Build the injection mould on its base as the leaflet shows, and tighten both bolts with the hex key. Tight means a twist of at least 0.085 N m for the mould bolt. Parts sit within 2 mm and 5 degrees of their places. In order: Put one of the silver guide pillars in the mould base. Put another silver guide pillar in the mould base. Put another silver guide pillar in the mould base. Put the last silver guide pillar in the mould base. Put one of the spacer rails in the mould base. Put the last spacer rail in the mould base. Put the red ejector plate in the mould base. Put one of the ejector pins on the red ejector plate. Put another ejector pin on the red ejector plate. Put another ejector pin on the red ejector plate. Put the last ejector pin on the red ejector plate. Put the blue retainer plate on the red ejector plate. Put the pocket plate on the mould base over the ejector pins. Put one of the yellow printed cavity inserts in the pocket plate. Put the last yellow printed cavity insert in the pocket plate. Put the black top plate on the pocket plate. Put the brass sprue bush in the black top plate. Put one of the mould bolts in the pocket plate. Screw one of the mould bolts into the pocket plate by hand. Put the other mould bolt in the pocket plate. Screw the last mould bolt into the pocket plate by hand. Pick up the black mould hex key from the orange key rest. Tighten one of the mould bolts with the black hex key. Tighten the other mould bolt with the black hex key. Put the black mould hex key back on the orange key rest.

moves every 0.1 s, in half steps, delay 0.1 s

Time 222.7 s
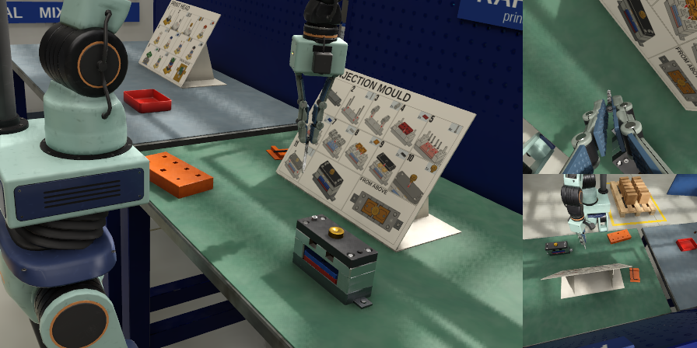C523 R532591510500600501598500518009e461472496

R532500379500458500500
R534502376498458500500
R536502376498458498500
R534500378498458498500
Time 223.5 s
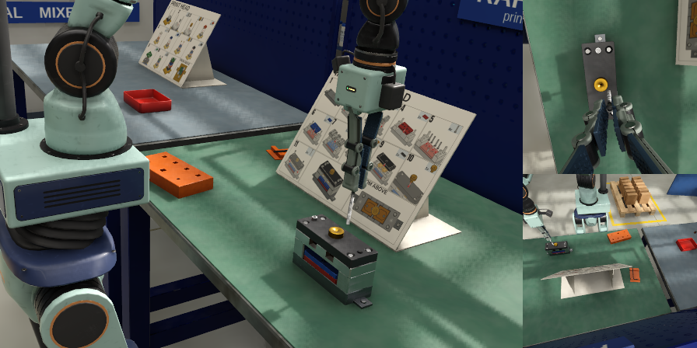C523 R546592457500600501569499572009e476476480

R513516448498482498500
R507516479500492498500
R501510496
hold
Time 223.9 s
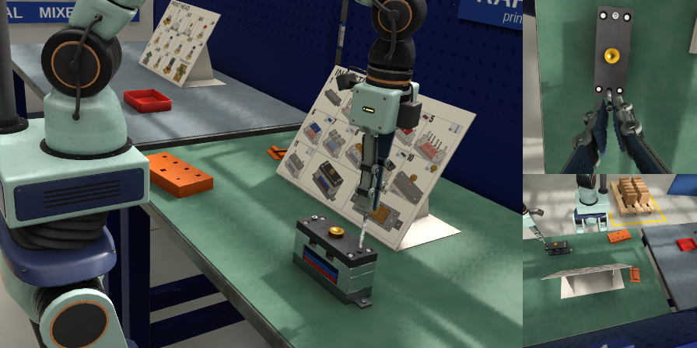C523 R548595450500600501562499578009e479478477

hold
hold
R500500500498500500500
R500502500496500497500
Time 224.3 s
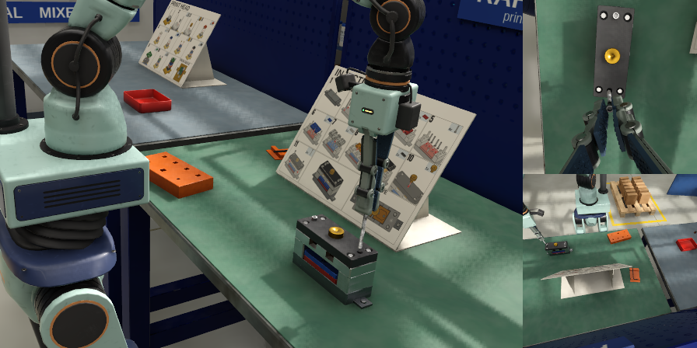C523 R548595450501600500562500578009e479478478

R500506500495500493500
R500508500
R500510500498500498500
R500512500
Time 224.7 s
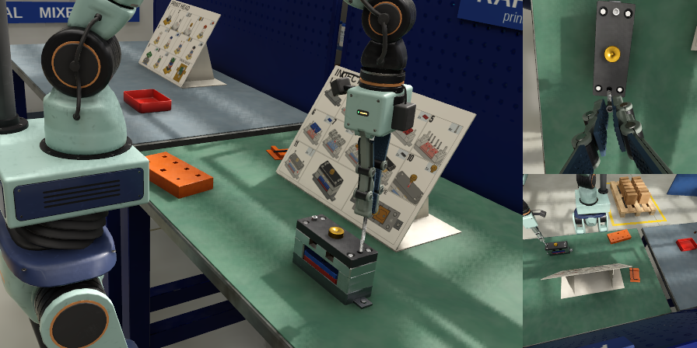C523 R548597450504600497562500578009e478477478

R500510500
R498516500
R502502500500500500500
R500498500
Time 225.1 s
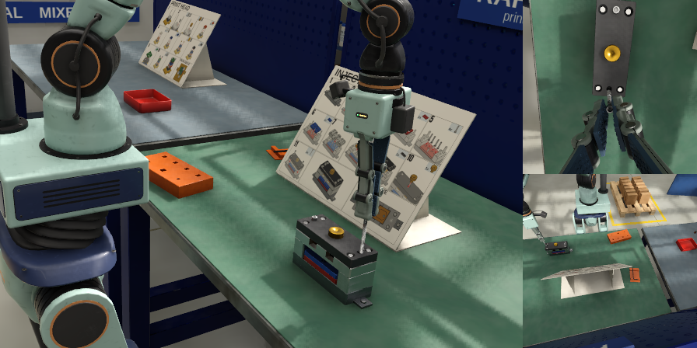C523 R548597450504600497562500578009e478477478

R500498500
hold
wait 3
R498498500502500502500
R498498500502498502500
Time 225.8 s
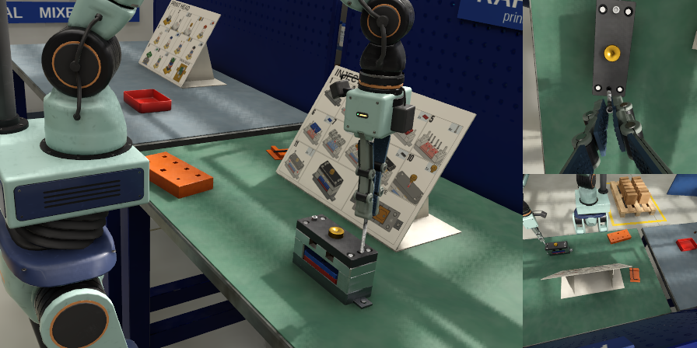C523 R548597450504600497562500578009e478477478

R500502500
R500508500
R500510500
R500512500
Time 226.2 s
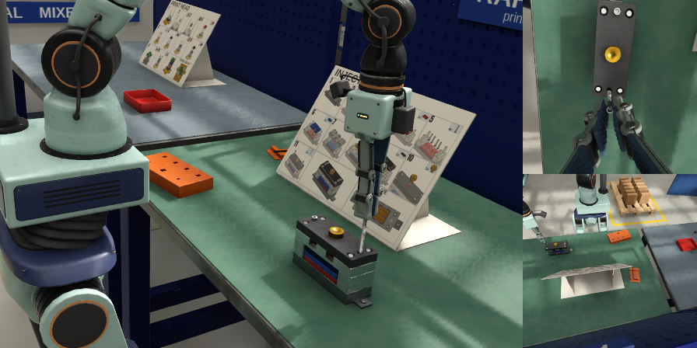C523 R548598450504600498562499579009e479478478

R500512500
R500512500
R500512500
R500512500e503502490
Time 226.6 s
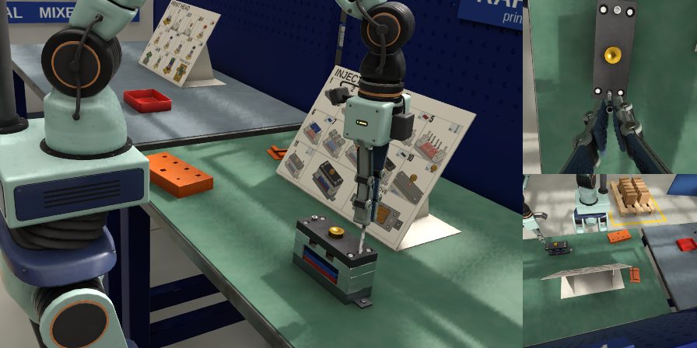C523 R548601450504600498562499579009e480478478

R498510500
R498510500
R500510500
R502512500
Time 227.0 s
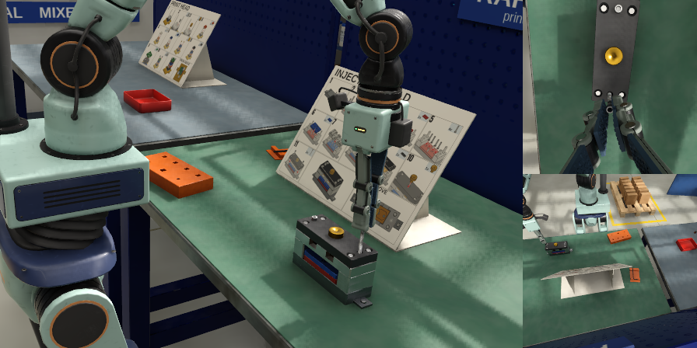C523 R548603450504600498562499579009e481479476

R500512500e505502489
R500512500
R500510500
R500510500
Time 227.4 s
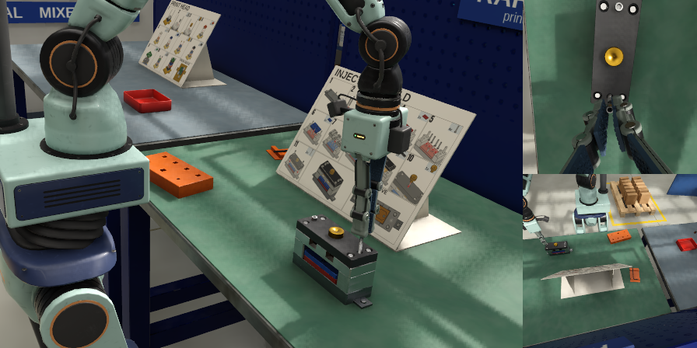C523 R548606450504600498562499579009e482480475

R500512500
R500512500e502504488
R500510500
R500510500
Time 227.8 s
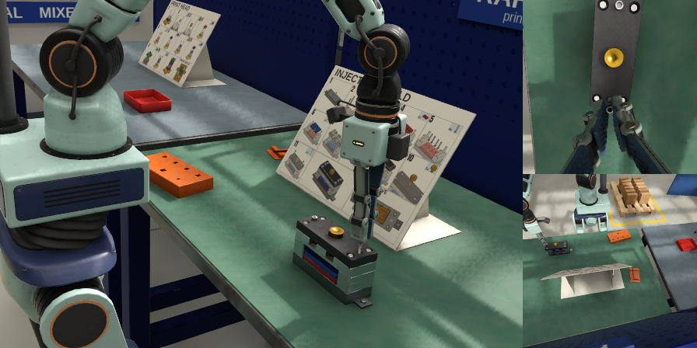C523 R548608450504600498562500579009e483481473

R500510500
R500512500
R500512500e504502487
R500512500
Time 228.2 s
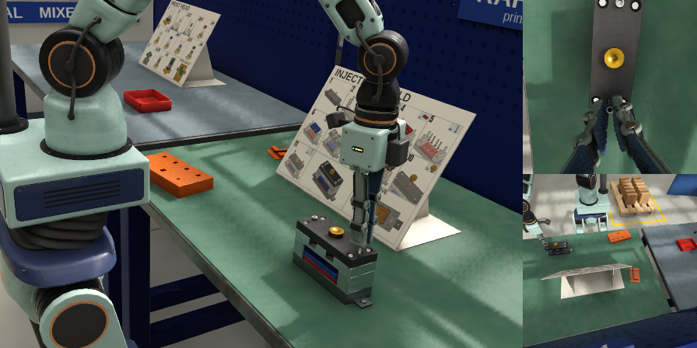C523 R548611450504600498562499579009e484481472

R500510500
R500510502
R500510500
R500512500
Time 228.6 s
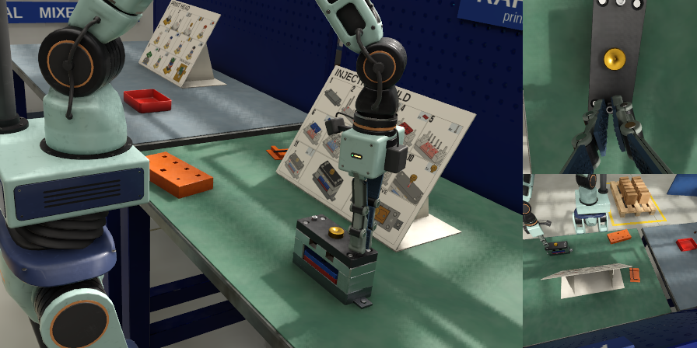C523 R548613450504600498562499579009e486482471

hold
hold
R498504500502500500512
hold
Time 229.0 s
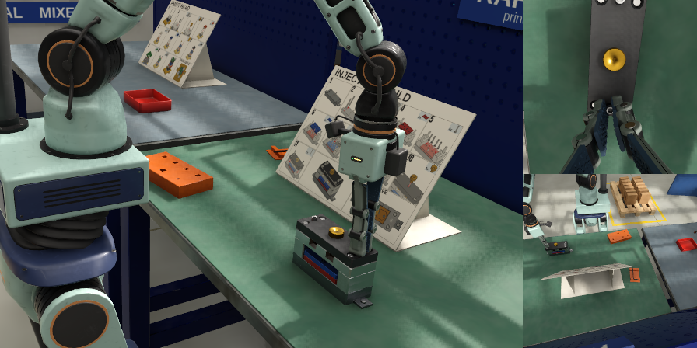C523 R548614450504600498562499579008e486482471

hold
R498504498
hold
hold
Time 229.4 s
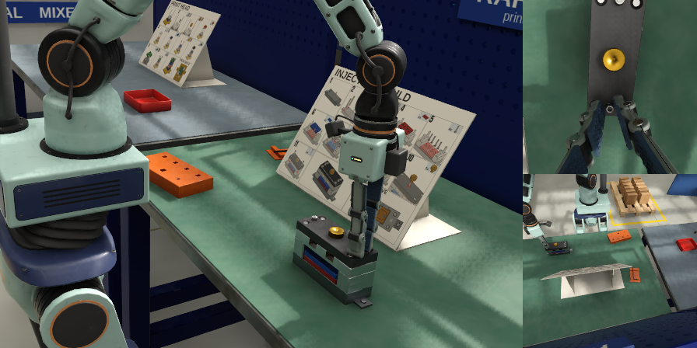C523 R548614450504600499562499579019e486482470

hold
hold
R498502500500502502500
R500500500501502506500
R500496500
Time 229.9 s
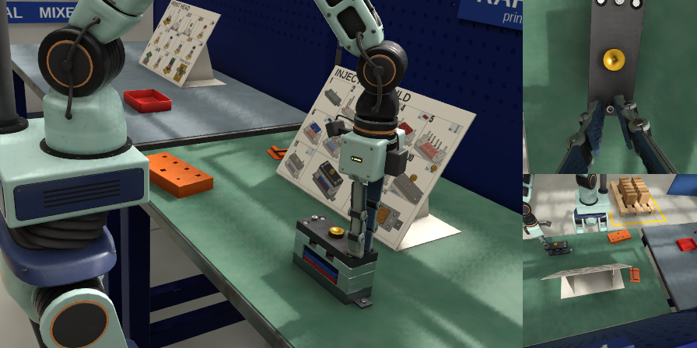C523 R548614450502600499562499578020e486483470

R502494498501500504500
R500496498501500504500
hold
hold
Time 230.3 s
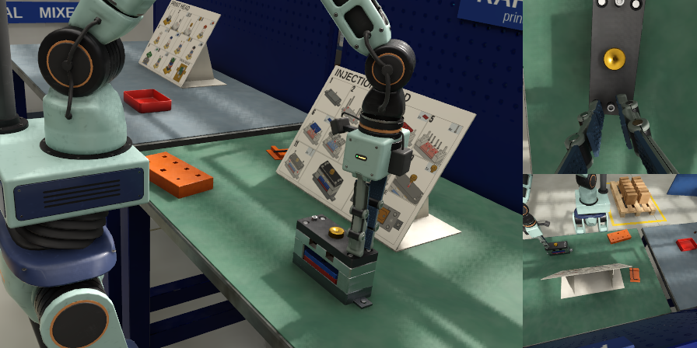C523 R548613450499600499562501578021e487483470

hold
hold
R502500502
hold
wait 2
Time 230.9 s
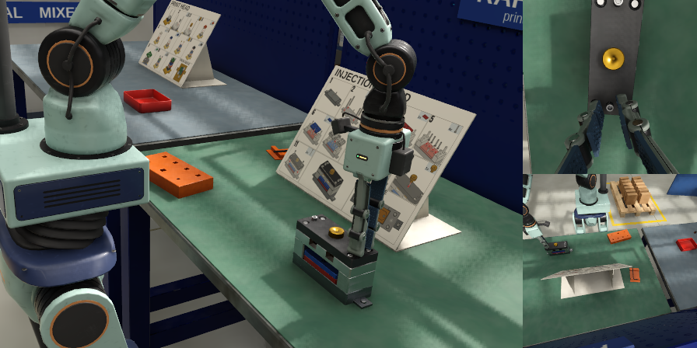C523 R548613450500600499562501578021e487484471

hold
R500500500500508500488
R500500500500546500500
R500500500500586500500
R500500500500602500500
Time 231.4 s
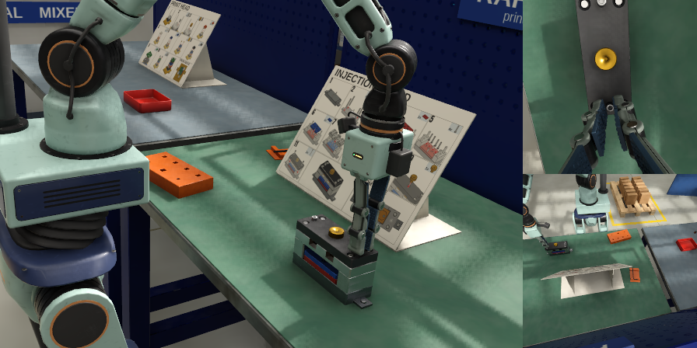C523 R549613450500600500585501553009e488484473

R500500500500604500500
R500500500498606500500
R500500500498608500500e511508539
R498502500500606500500
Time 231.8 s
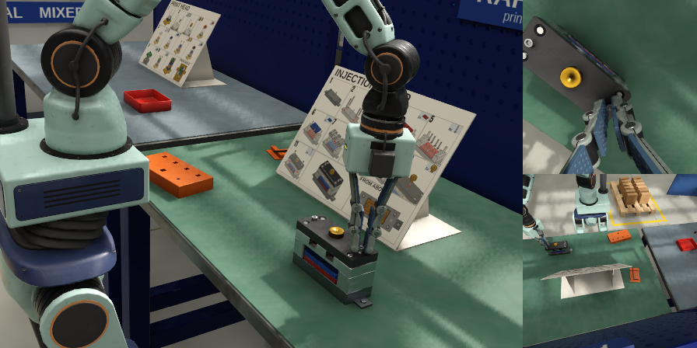C523 R549613450500600500597500476009e490485480

R498502498500606500500
R498502498500606502500
R498502498500608502500
R498502500498606500500e509516541
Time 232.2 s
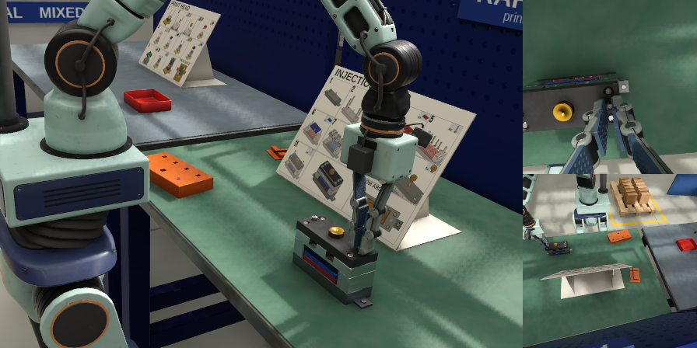C523 R549613450500600501549501413009e492487486

R498502500498606500500
R498502500500606502500
R498502498500604502500
R500502498498606500500e511522541
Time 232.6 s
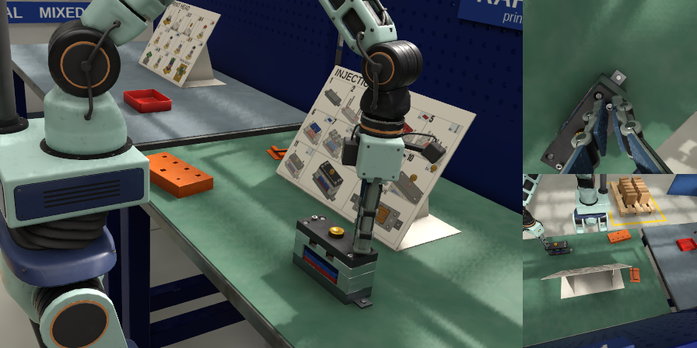C523 R549613450500600501471501404009e494490494

R500500498498606500500
R500500498500608500500
R500500498500606500500
R500500498498604500500e511528541
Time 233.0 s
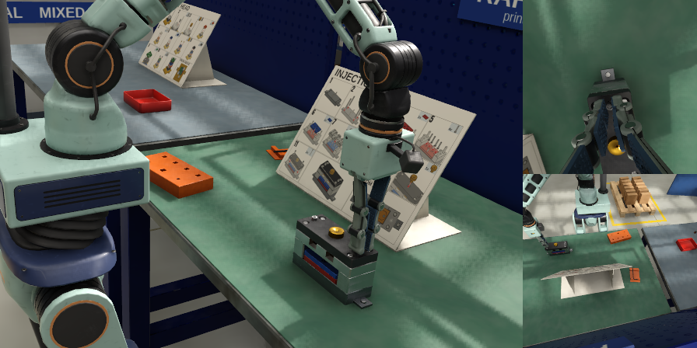C523 R549613450501600501411501454009e496495502

R500500498498606500500
R498502498498606500500
R498502498500606500500
R498500498500606500500e511536535
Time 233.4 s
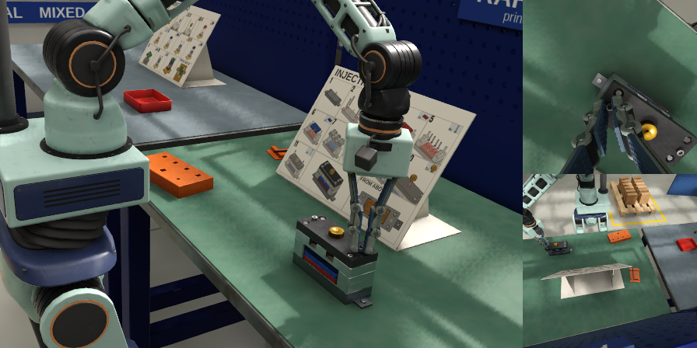C523 R549613450501600500406501533009e498501509

R500500498500606500500
R500500500498608500500
R500500500498600500500
R502500498500562500500
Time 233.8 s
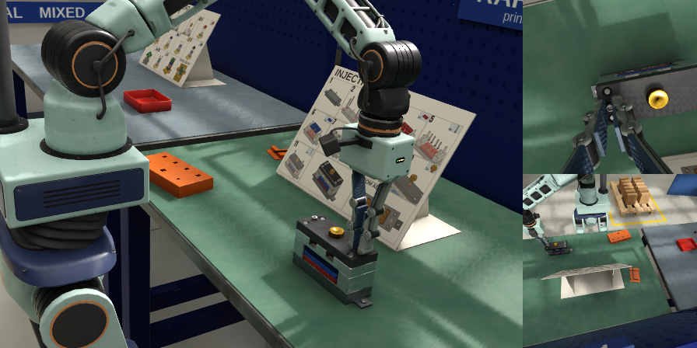C523 R548613450501600499456501590009e500508516

R502502498500514500509
R502502498500458500500e499492494
R500500500500414500500
R500500502500396500500
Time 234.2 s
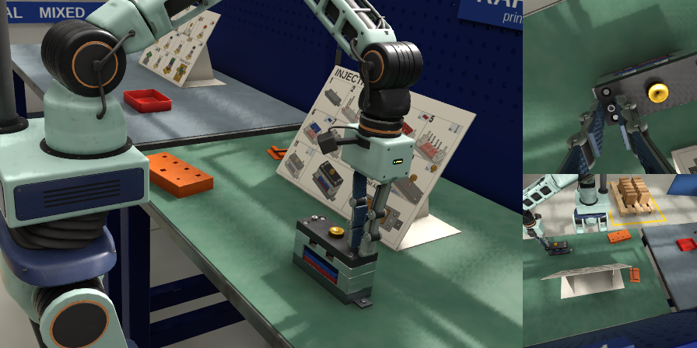C523 R549613450501600500437501578018e500506514

R500500500500394500500
R500500500500392500500e490472473
R500500500500394500500
R498500502500394502500
